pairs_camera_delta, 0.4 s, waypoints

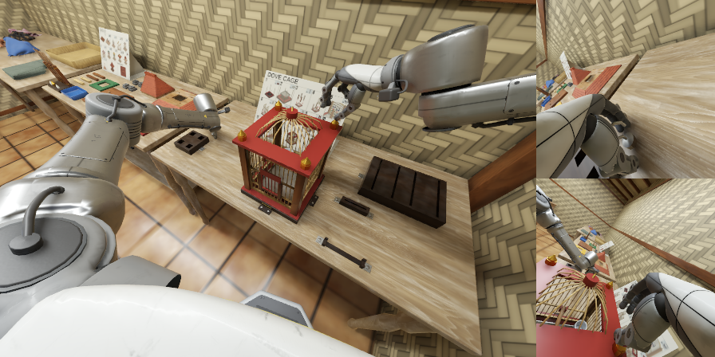R 174 -189 485, -18 38 91, -50 -83 25, 33, tips 14 26 134, 26 75 135, 7 75 135, -11 44 71. L -284 -241 937, 0 64 77, 44 69 -57, 50, tips 13 -18 134, 25 -84 136, 7 -84 135, -11 -43 71. Base. Camera 584, 0 -64 -77

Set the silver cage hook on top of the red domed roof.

R: position x=+0 y=+0 z=+0 grip=+1 thumb thumb_x=+0 thumb_y=+0 thumb_z=+0 index index_x=+0 index_y=+1 index_z=+0 middle middle_x=+0 middle_y=+1 middle_z=+0 ring ring_x=+0 ring_y=+0 ring_z=+0 | L: position x=-1 y=+3 z=+3 rotation rx=+0.2 ry=-0.1 rz=-0.1 grip=-5 thumb thumb_x=+1 thumb_y=-3 thumb_z=+0 index index_x=+0 index_y=+4 index_z=+0 middle middle_x=+0 middle_y=+4 middle_z=+0 ring ring_x=+0 ring_y=+0 ring_z=+1 | base forward=+0 left=+0 turn_left=+0.0
